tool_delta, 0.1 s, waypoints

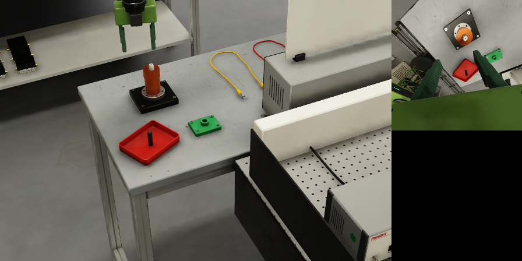R -191 988 1562, 0 100 0, 99 0 11, 70. Camera 1191, -2 64 77, 100 3 0

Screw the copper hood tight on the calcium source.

done
